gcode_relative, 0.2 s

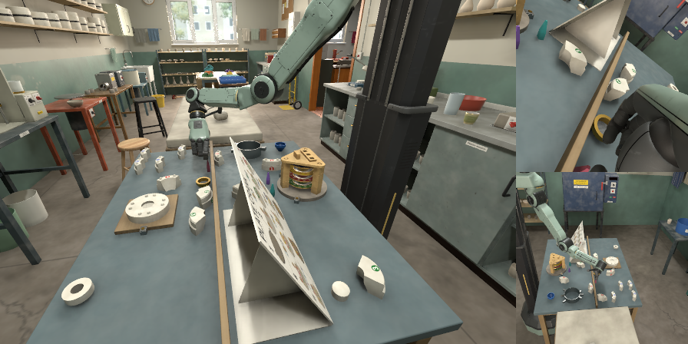R 525 -249 74, 0 1 -100, 6 100 1, 18, tips 23 31 128, 23 82 131, 8 52 89, -13 49 80. Base. Camera 502 692 501, -19 -86 -48, -98 22 -1

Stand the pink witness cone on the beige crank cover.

G91 G1 X-2.1 Y-4.1 Z-7.5 A-0.1 B-0.2 C3.4 S18.1
